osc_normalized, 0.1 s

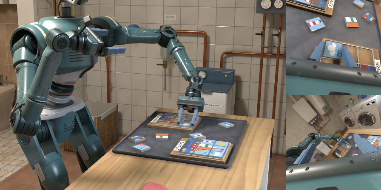R 376 -144 1218, 32 94 -10, 85 -33 -40, 110. L 461 240 837, 18 -76 -63, -97 -23 1, 50. Base. Camera 1295 -1336 1426, -54 80 -26, 83 56 0

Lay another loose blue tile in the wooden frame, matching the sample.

[0.000, 0.000, 0.000, 0.000, 0.000, 0.000, -1.00, 0.000, 0.000, 0.000, -0.002, -0.004, 0.000, -0.05, 0.000, 0.000, 0.000]
